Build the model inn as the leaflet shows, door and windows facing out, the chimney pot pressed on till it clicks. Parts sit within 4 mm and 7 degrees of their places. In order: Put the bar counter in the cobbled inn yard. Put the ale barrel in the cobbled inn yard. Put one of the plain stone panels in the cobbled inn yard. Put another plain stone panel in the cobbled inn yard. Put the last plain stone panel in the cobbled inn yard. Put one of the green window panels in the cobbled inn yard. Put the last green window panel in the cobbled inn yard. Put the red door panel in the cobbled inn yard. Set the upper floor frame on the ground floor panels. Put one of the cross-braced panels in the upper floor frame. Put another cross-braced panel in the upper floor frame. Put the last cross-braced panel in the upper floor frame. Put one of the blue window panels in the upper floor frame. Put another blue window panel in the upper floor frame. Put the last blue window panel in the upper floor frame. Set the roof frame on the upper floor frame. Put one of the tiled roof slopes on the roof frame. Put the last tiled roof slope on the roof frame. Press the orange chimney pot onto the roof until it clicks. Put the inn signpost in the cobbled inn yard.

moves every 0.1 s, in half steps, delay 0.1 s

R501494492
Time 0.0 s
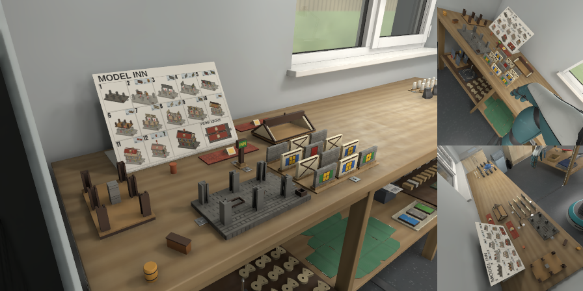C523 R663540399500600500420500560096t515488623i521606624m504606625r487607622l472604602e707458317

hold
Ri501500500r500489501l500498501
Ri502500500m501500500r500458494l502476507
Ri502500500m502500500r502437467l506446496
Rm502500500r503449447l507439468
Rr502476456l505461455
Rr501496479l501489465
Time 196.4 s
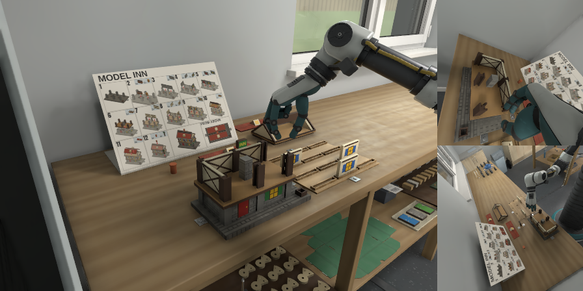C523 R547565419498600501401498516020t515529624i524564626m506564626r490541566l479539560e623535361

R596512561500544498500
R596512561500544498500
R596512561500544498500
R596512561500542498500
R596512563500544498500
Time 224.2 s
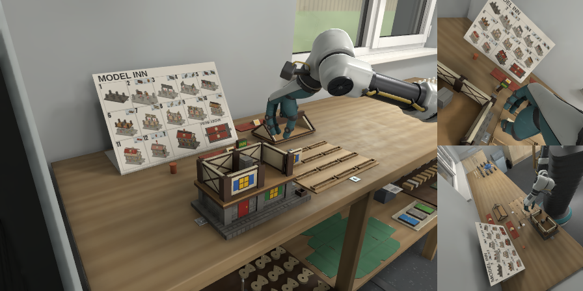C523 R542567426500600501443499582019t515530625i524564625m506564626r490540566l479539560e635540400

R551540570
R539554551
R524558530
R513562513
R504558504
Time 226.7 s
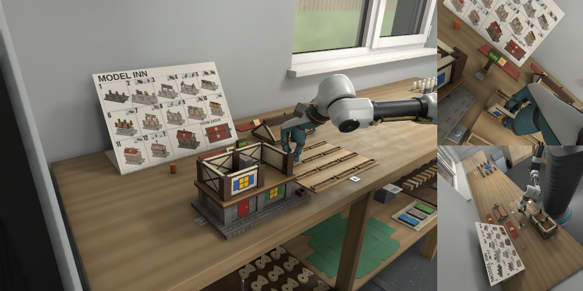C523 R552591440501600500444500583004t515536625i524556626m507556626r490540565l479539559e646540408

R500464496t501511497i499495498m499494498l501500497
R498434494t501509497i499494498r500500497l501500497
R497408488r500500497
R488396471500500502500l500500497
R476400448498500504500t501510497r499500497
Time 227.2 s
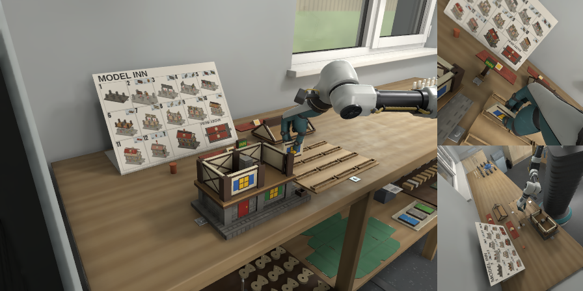C523 R551575438500600500444500583004t515537625i524555626m506555626r491540561l480539555e645539410

R465416425496500506500
R458430411496500506500r500501498l500501498
R455440403496500506500
R455442401496500506500
R457444403496500506500r499501499l500501499
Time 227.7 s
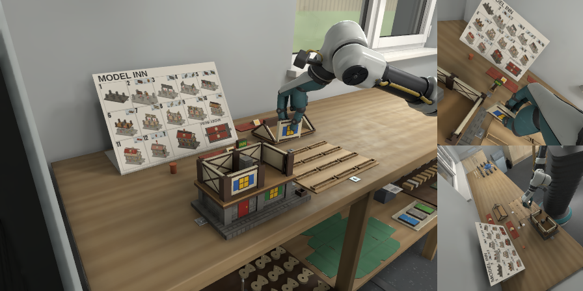C523 R541558417495600497444500583004t515537625i524555626m506555626r491540558l479540552e631541391

R457444403496500506500
R460462409498500506500
R466496419498498504500r500501499l500501500
R476528444498498504500
R488544469
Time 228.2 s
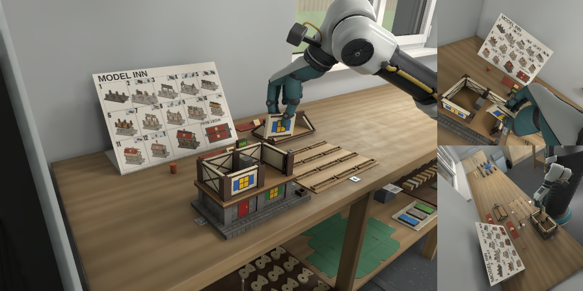C523 R531554397491599494444500583004t515537625i524555626m506555626r490542557l478541552e623538371

R499536490
R502520496
hold
hold
hold
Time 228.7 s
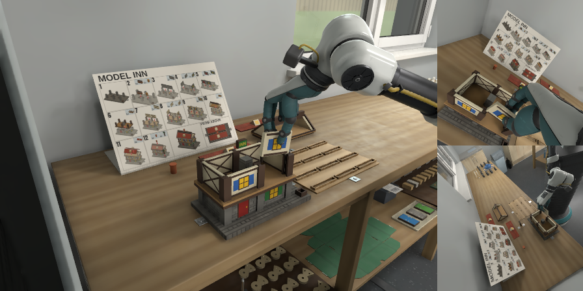C523 R531559395490599494444500583004t515537625i524555626m506555626r490542557l478541552e625539370

R500500498504500498500
R500506500508498499500
R500514500
R502518500504498498500
R504512500
R506504500504500494500
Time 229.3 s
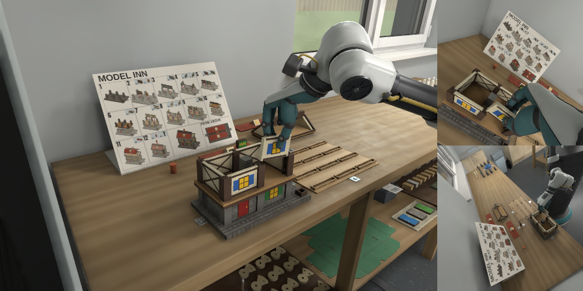C523 R531563396492600498443497582004t515537625i524555626m506555626r490542557l478541552e625540370

R504500498507500490500
R498502496509500487500
R494504494509500489500
R494506494507500490500
hold
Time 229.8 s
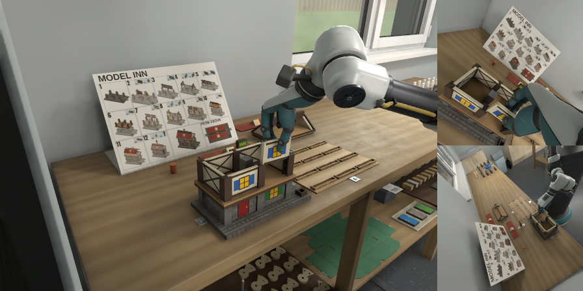C523 R531564396501600504442497582004t515537625i524555626m506555626r490542557l478541552e622538368

hold
R504498498
hold
hold
hold
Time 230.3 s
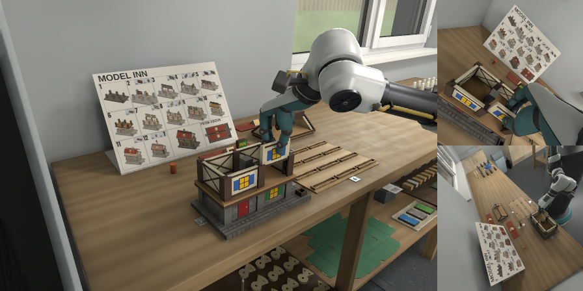C523 R531565396502600504442498582004t515537625i524555626m506555626r490542557l478541552e622538368

R500508498502500500500
R500520498
R502532496
R502534498
R502530498
R502524498t500509498m500494497r500501500
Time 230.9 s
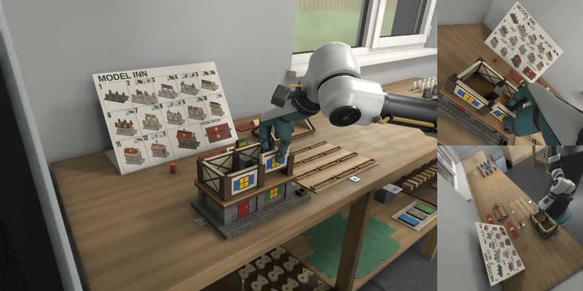C523 R530571395502600505442497582004t515537625i524555626m506555626r490542557l478541552e623538368

R502516498
R502512498
hold
R502500498
hold
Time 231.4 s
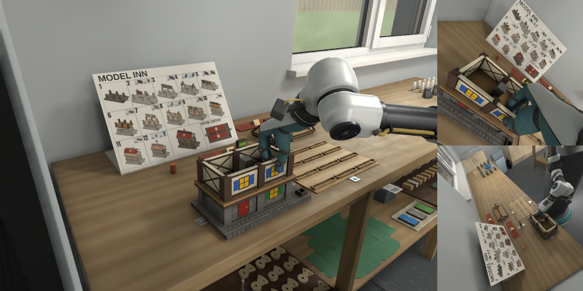C523 R530575395502600505442497582005t515536625i524556626m506555626r490543557l478541552e624539368

hold
Rt500505499i500498500m500497499
Rt501500500i500500501m500499500
Rt500498500i500502500m500502500
R502498498t500496499i500504499m500504499
Rt500491499i500510499m500511499r500500502l500500502
Rt500489499i500512499m500513499r500498503l501498503
Rt500493500i500509500m500509500r500499503l500499503
Ri500504500l501497504
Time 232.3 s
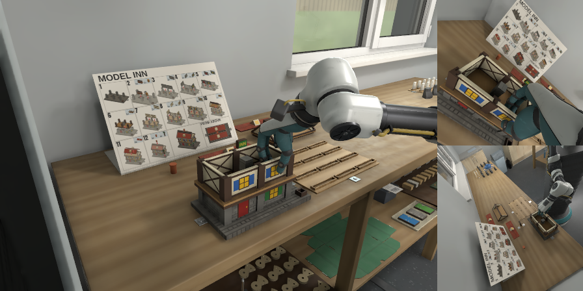C523 R531575395502600505442497582028t515525624i524568625m506568625r490541560l478540554e624539368

Rr500498504
Rl501499503
Rr500498503
Rr500500502
Rl500500501
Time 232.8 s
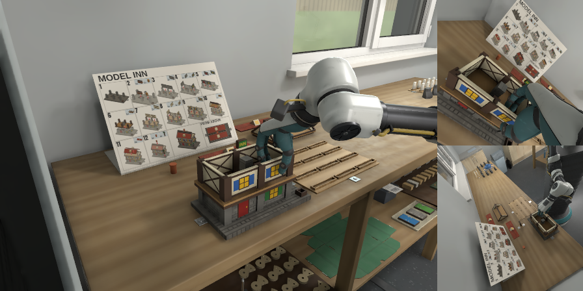C523 R530575395502600505442497582029t515525625i524568625m506569625r490539565l479539558e624539368

Rr500501501
R502484498r500501501
R502464498l500501501
R503436508r500500501
R508416523
R514418551
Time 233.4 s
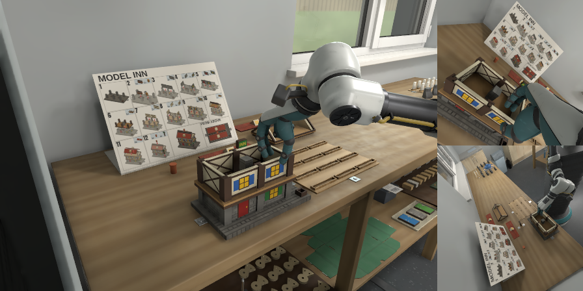C523 R531563398501600505442497582029t515525625i524568625m506569625r490540566l479539560e622538369

R524444582
R531472604
R534488615498500500500
R534494615
R534496613498502500500
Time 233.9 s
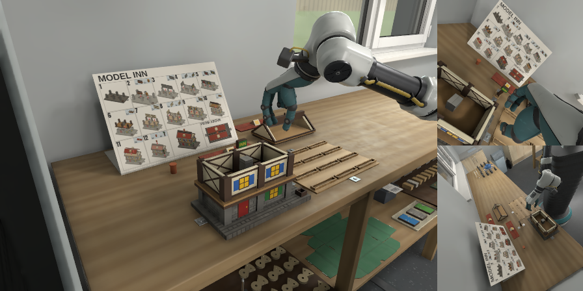C523 R537558422501600504442498582029t515525625i524568625m506569625r490540566l479539560e626539392

R534496613
R532496613
R532496613
R532496613500502502500
R534496613498502502500
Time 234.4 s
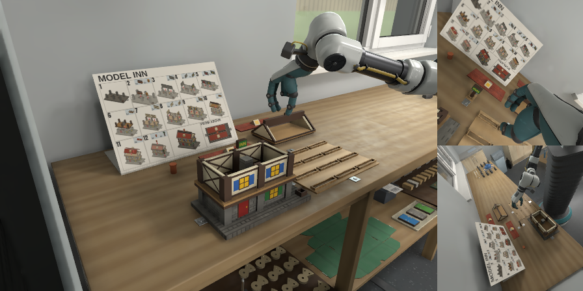C523 R546558453501600503443498582029t515525625i524568625m506569625r490540566l479539560e637531422

R534496615
R532496613
R532498613
R532498613500502502500
R532496615498502502500
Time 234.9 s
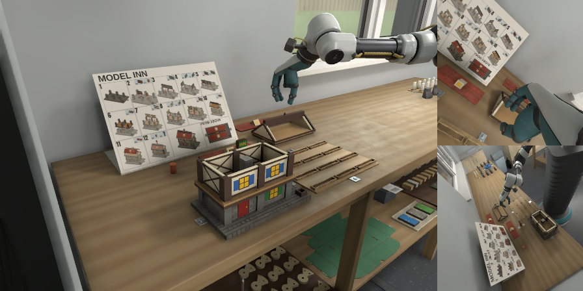C523 R553558479501600502444499583029t515525625i524568625m506569625r490540566l479539560e647512445

R532496615
R534498615
R531516604
R526540588
R518560559500502500500
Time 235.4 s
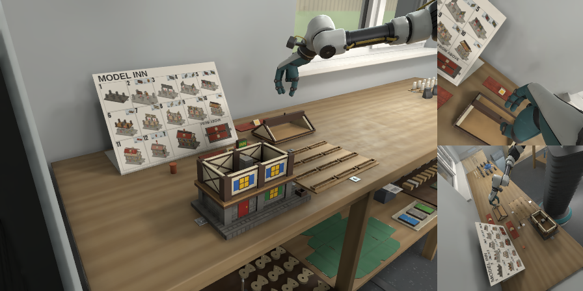C523 R560562506500600500444500583029t515525625i524568625m506569625r490540566l479539560e647503450

R510560529
R502544504
R500522494
hold
hold
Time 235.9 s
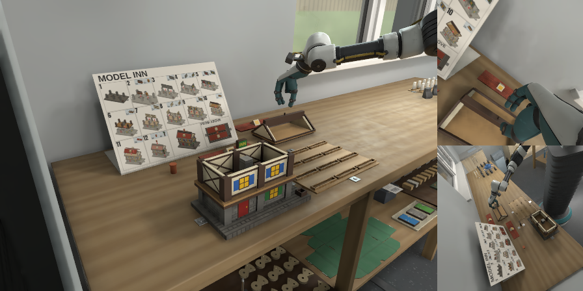C523 R561571510500600500445500583029t515525625i524568625m506569625r490540566l479539560e642510446

hold
hold
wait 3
R500512494
R500530494500500502500
R502546496
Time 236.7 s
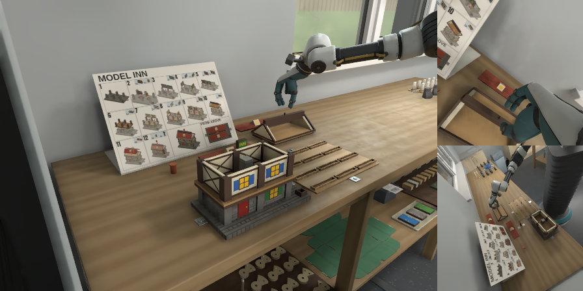C523 R561574510500600500445500583029t515525625i524568625m506569625r490540566l479539560e641512444

R502548498
R500546496
R500538494
R502522494
hold
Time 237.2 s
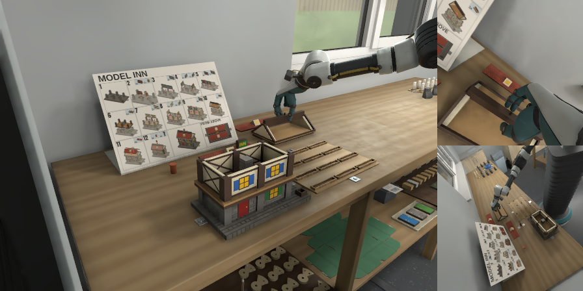C523 R561586510500600500445500583029t515525625i524568625m506569625r490540566l479539560e635516438

R502496498
hold
hold
Rt500506500i500495500m500495500
hold
Rt500506500i500495500m500495500
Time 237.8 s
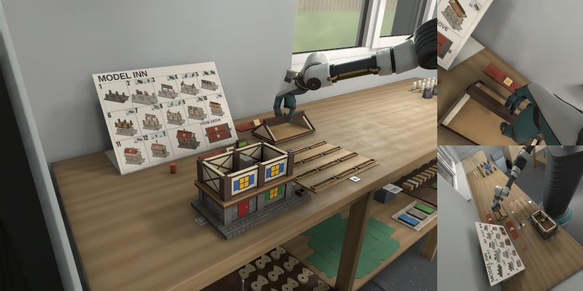C523 R561586510499600500445500583024t515527625i524566625m506566625r490540566l479539560e635516438

Rt500505500i500495500m500495500
Rt500505500i500495500m500495500
Rt500505500i500495500m500495500
Rt500505500i500495500m500495500
Rt500504498i499498499m500499499
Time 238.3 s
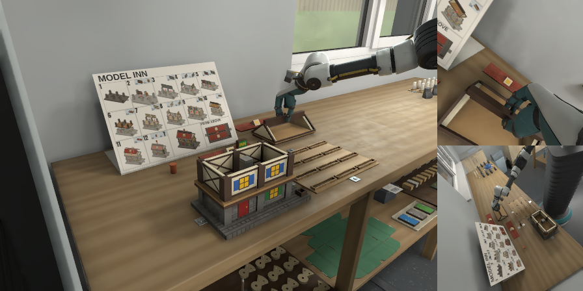C523 R561585510499600500445500583012t515533625i524560626m506560626r490540566l479539560e635516438

Rt501509497i499497498m500498498r500501498l500500498
Rt501511496i499497498m499497498r500500497l501500497
R502482498i499495499m499496498
R502462498i499495499r500500497l501501497
R500434494m500495498r500500497
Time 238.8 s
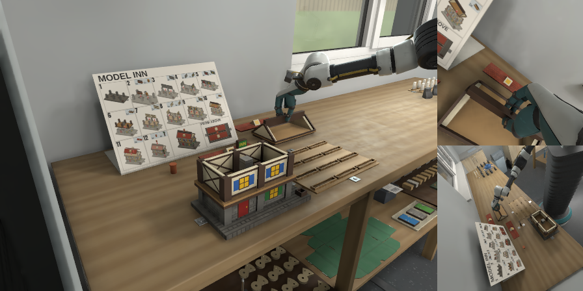C523 R561583510500600500445500583010t515535624i524560626m506560625r490540563l479540557e636516440

R497408484l500500498
R489402461r500500497l500500498
R477412434
R466436409r500500497l500501498
R457452399
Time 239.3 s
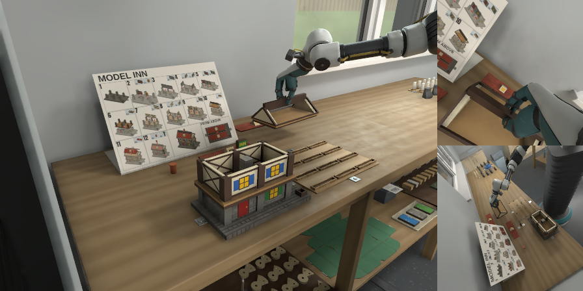C523 R557564499499600501445499583010t515535624i524560626m506560625r491540559l479540553e646508448

R455466393r499501498l500501498
R456470391
R457472393
R457472393r500501499l500501499
R455470393
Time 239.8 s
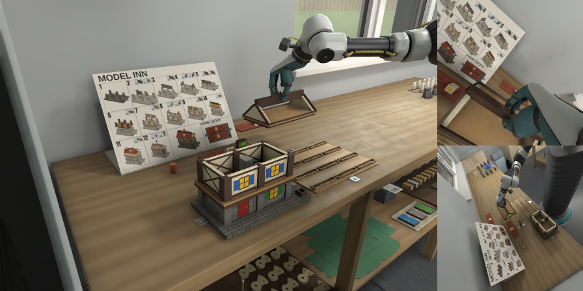C523 R547558476499600500445499583010t515535624i524560626m506560625r490541557l478541552e640519438

R455470393500498500500
R457470393r500502499
R457472393
R457472393
R457470393
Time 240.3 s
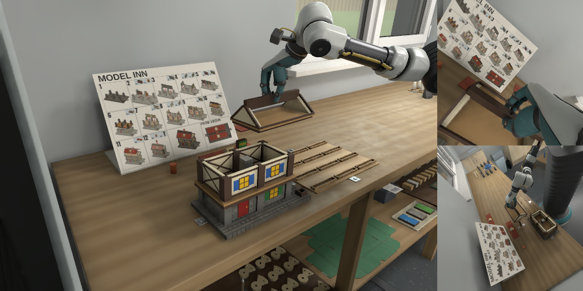C523 R536551450499600500444499583010t515535624i524560626m506560625r490543556l478542551e625530416

R457470393
R459470395
R459472395
R459472395
R459472393
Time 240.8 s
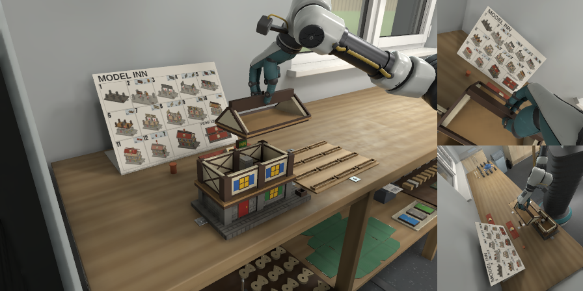C523 R525544421499600500444499583010t515535624i524560626m506560625r490543555l478542551e611531390

R459474393
R463492401500498500500
R468522416
R478544442
R490550469
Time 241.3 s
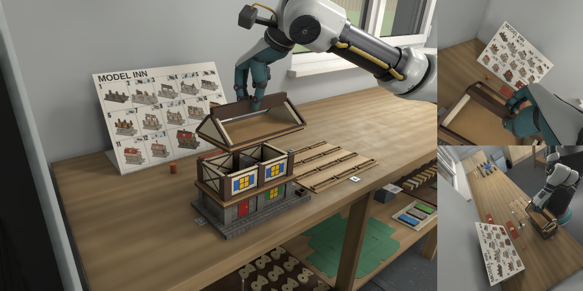C523 R516546399500600501443500582010t515535624i524560626m506560625r490543555l478542551e605527372

R499536490
R502518496
R502502498t500508498i499494498
hold
hold
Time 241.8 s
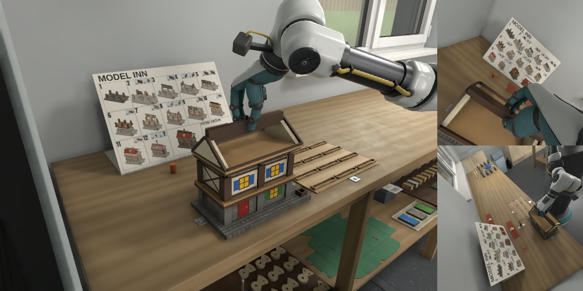C523 R515552398500600500444500583010t515535624i524559626m506560625r490543555l478542551e606528371

hold
hold
R504494500
hold
hold
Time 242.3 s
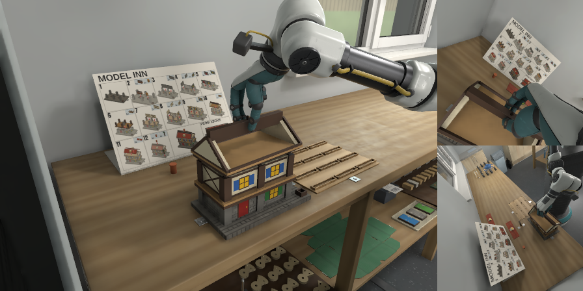C523 R515552398500600500444499583010t514534625i523559625m506559625r490543555l478542551e606528371

hold
R502498500500504502500
R500502500498506504500t501510497m500496499
R500506498498506502500
R502508498
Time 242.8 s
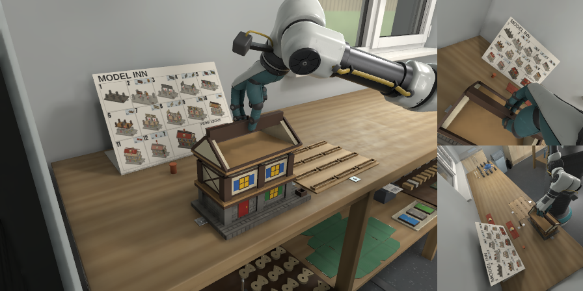C523 R515553398498600499446500584010t514534625i523559625m506560625r490543555l478542551e606528371

R502508498
R502510498
R502510498
R502508498
R502504498
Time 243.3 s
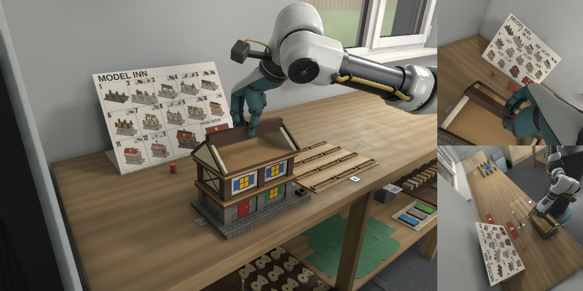C523 R515556398499600499446500584010t514534624i523559625m506560626r490543555l478542551e607529371

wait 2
Rt501507498i500497499m500497498
Rt500502500i500499500m500499500
Rt500499500i500501500m500501500
Rt500497500i500503500m500503500
R502496498t500495500i500505500m500505500
Rt500493500i500507500m500506500r500498504l501498503
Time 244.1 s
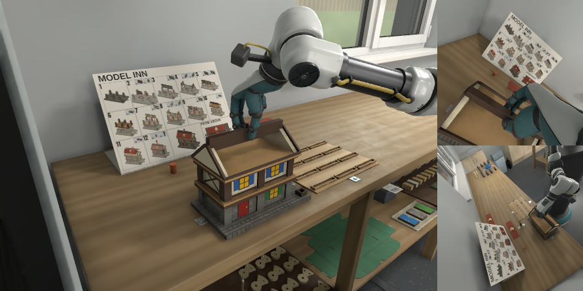C523 R515557398499600499446500584016t514531625i524562625m507562625r490543555l478542551e607529371

Rt501496500i500504500l501497504
Ri500502500m500502500r500498507l500499504
Rr500500504l500499502
Rr500500503l500500502
Rr500500502
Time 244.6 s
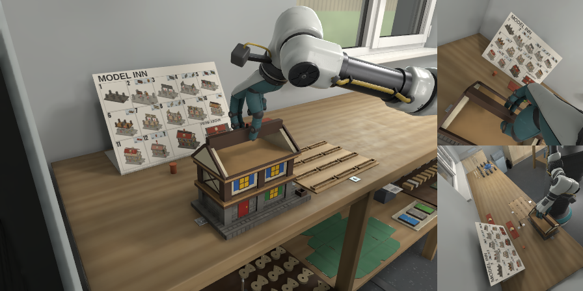C523 R515556398499600499446500584024t515527625i524566625m507567625r490541564l478540557e607529371

Rr500500502l500500502
Rr500500502
Rr500500502l500500502
R502492498
R502476498r500499501
R502456498l501500501
R502446496
R504450496
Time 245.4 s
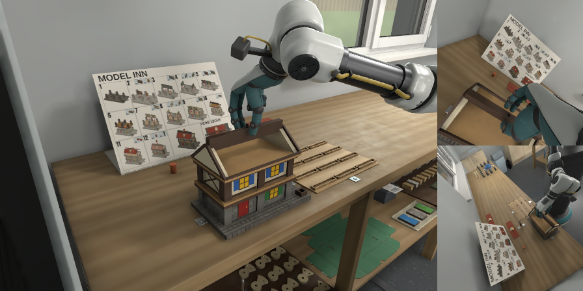C523 R515551398498600499446500584024t515527625i524566625m507567625r490540566l479540559e605527371

R502468498l500499501
R502484498
hold
hold
Rt500499500i500502501m500499499
Rt500491501i499512502m499492494
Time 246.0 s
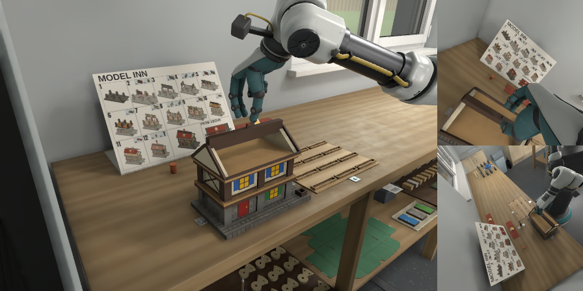C523 R515546398499600499446500584025t515527625i524567626m507566625r490540566l479539560e604526371

Rt500477502i497526502m498481478
Rt500467499i493533498m499480462
Rt500470497i493527496m502486462
Ri494514496m501497474
Rm500500488
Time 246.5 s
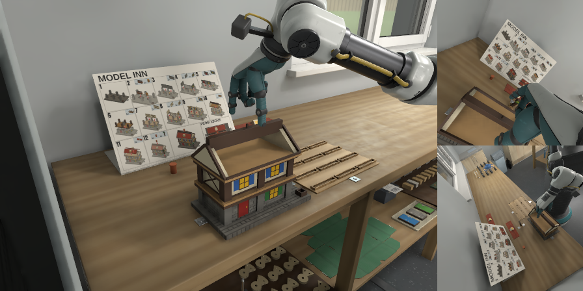C523 R515546398499600499446500584066t515493624i517603625m506544584r490540566l479539560e604526371

Rm500500494
hold
hold
R507494519504490498500t500511501i500484501
R513492541506480494500
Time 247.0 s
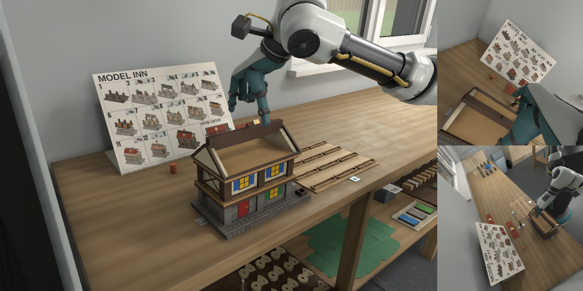C523 R515546399499600500445499583067t515490624i515601625m506544575r490540566l479539560e605527372

R521494572511468491500t500514501i500486501
R526500592515458489500t500512500i500488500
R531510602517452489500t500512500i500487500
R533516605519450489500t500512500i500489500
R531526602519452489500t500511500i500495500
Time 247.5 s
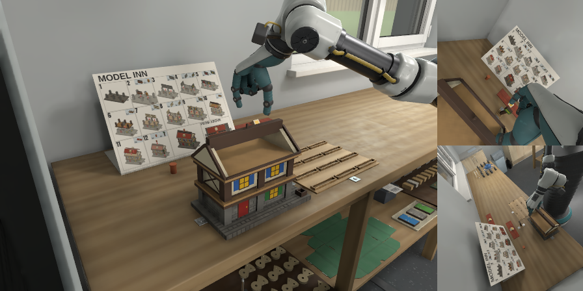C523 R521548419505599511422497563037t515509624i515579625m506544575r490540566l479539560e612531391

R531534600519452489500t500502500i500497500m500500499l500500499
R529544596519454491500t501505499i501492499m500500497r500500498l501500498
R531550594519454493500t500499500i500499500m501500500r499500500l501500500
R530558592517456493500t500505500i500496500m501500500r500501500l500501500
R530560588516458495500t500501500i500504500m500500502r500500501l500500501
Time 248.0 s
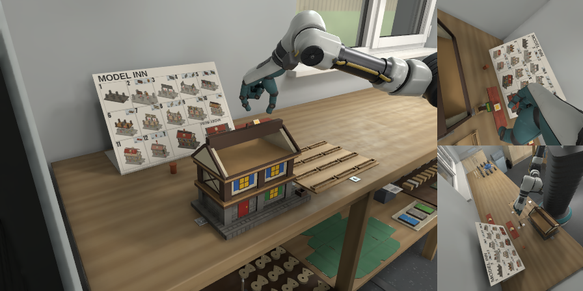C523 R527559445505596529404497526027t515517624i515573625m507543573r490540565l479539559e626531414

R528564582516460495500
R527566576516464497500i500503500
R520554560512472499500
R515538541508480499500
R509518521
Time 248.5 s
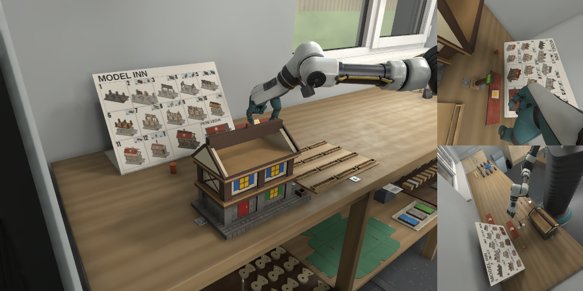C523 R533574464498591541400499496026t515518624i515575625m506543574r490540566l479539560e635528425

R504506506502496500500
hold
hold
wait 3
R500496496
hold
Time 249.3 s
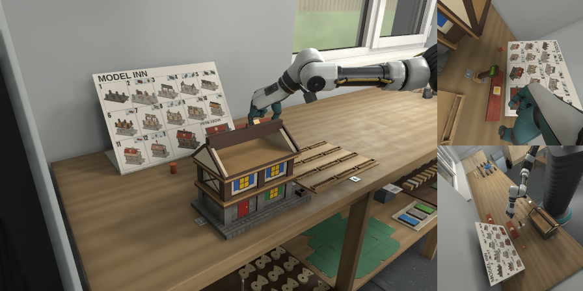C523 R533576466497591542400500493026t515518624i515575625m506543574r490540566l479539560e635528426

hold
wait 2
B499498501
B497494502
B494489504
B492484506
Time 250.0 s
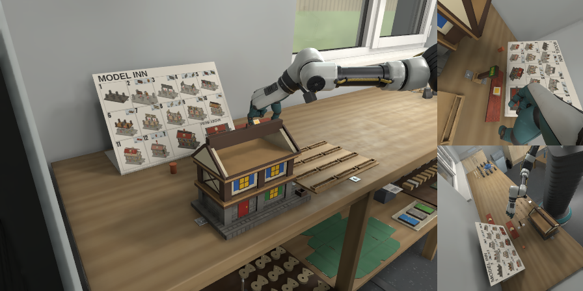C523 R533576467497591542400500493026t515518624i515575625m506543574r490540566l479539560e635528428

B490479508
B488475509
B486472511
B484470512
B483467513
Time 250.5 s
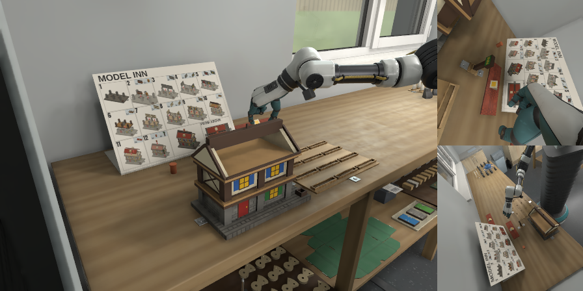C523 R534576475495591542401500489026t515518624i515575625m506543574r490540566l479539560e638528441

R502496496 B482464513
B481462514
B481462514
B481461515
B481461515
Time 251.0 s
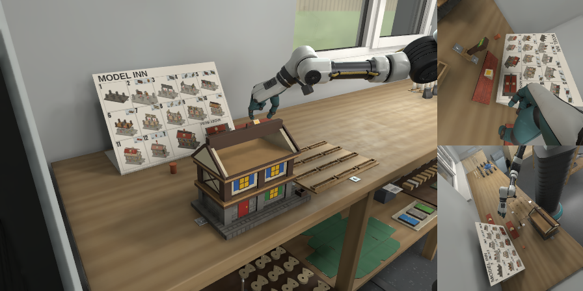C523 R535576490493591542401499484026t515518624i515575625m506543574r490540566l479539560e640528460

B481462515
B481463514
B482464513
B483466512
B485470511
